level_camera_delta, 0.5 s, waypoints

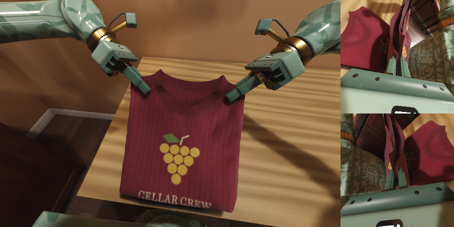R 149 224 227, -77 58 -27, 11 53 84, 8. L -63 225 254, 68 59 -45, -11 -52 -84, 8. Base. Head 6 53. Camera 435, 0 80 60, 100 0 0

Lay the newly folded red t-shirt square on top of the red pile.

R508587564461501505500 L508586566461500504499
